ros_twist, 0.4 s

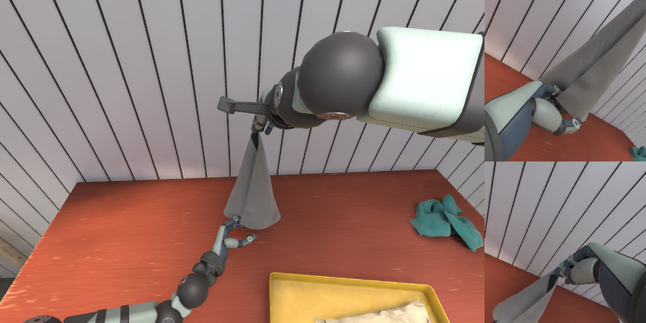R 525 -55 1280, 29 26 -92, 95 -22 24, 0, tips 11 43 101, 18 37 104, 3 44 106, -11 38 102. L 483 -43 981, 30 -95 -3, -95 -30 0, 36, tips 13 -16 104, 18 -64 105, 3 -64 105, -11 -64 102. Base. Head -3 42. Camera 138 -4 1541, 74 -4 -67, -5 -100 0

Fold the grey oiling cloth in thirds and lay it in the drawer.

right_twist: {linear: {x: 0.000, y: 0.000, z: 0.000}, angular: {x: 0.00, y: 0.00, z: 0.00}}
right_gripper: {position: 0.000}
right_thumb: {thumb_x: 0.000, thumb_y: 0.000, thumb_z: 0.000}
right_index: {index_x: 0.000, index_y: 0.000, index_z: 0.000}
right_middle: {middle_x: 0.000, middle_y: 0.000, middle_z: 0.000}
right_ring: {ring_x: 0.000, ring_y: 0.000, ring_z: 0.000}
left_twist: {linear: {x: -0.012, y: -0.002, z: 0.008}, angular: {x: 0.01, y: 0.01, z: -0.05}}
left_gripper: {position: 0.036}
left_thumb: {thumb_x: 0.000, thumb_y: 0.000, thumb_z: 0.000}
left_index: {index_x: 0.000, index_y: 0.000, index_z: 0.000}
left_middle: {middle_x: 0.000, middle_y: 0.000, middle_z: 0.000}
left_ring: {ring_x: 0.000, ring_y: 0.000, ring_z: 0.000}
cmd_vel: {linear: {x: 0.000, y: 0.000}, angular: {z: 0.000}}
head: {pan: 0.00, tilt: 0.00}
